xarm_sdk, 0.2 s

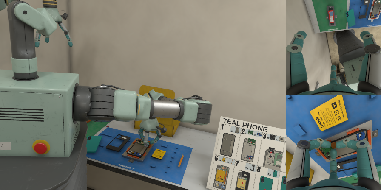R 383 -419 36, 0 0 -100, -20 98 0, 15, tips 0 -16 133, 13 8 132, -14 8 133. L 466 46 494, 0 0 -100, 0 -100 0, 142, tips 0 82 147, 71 -41 147, -71 -41 147. Base. Camera -669 -278 666, 94 -9 -33, -7 -100 7
right.set_servo_cartesian([383.3, -419.1, 36.0, -179.9, -0.1, -168.8])
right.set_gripper_position(92)
right.move_thumb(0.0, -15.9, 132.6)
right.move_index(13.1, 7.9, 131.8)
right.move_middle(-13.5, 8.2, 132.5)
left.set_servo_cartesian([466.0, 46.3, 494.4, -179.9, 0.1, 0.0])
left.set_gripper_position(850)
left.move_thumb(0.0, 82.0, 146.6)
left.move_index(71.1, -41.0, 146.5)
left.move_middle(-71.1, -41.0, 146.5)
base.move(0.0, 0.0, 0.0)

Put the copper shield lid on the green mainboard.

right.set_servo_cartesian([420.7, -406.6, 35.3, -180.0, -0.2, -172.8])
right.set_gripper_position(4)
right.move_thumb(0.0, -13.3, 131.2)
right.move_index(10.7, 6.5, 129.7)
right.move_middle(-9.9, 5.6, 129.6)
left.set_servo_cartesian([465.7, 46.1, 494.4, -179.9, 0.1, 0.1])
base.move(0.0, 0.1, 0.0)
